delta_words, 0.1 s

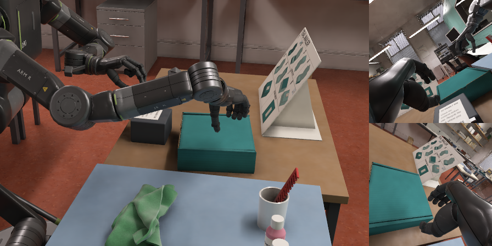R 118 530 1143, 8 96 26, 57 -26 78, 51, tips 15 14 124, 21 80 125, 4 80 126, -12 80 122, -27 82 109. L -134 528 1381, 72 64 -26, -63 77 13, 34, tips 15 -22 125, 24 -71 125, 6 -71 125, -10 -40 66, -21 -39 60. Base. Camera 1468, 1 43 90, 100 -3 0

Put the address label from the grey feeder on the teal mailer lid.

R right 0 close 1t500500500i500500500m500500499r500500500l500500500 L left 17 down 10 away 4 ccw 2 tipright 6t500500500i500500500m500500500r500500500l500500500 B500500500
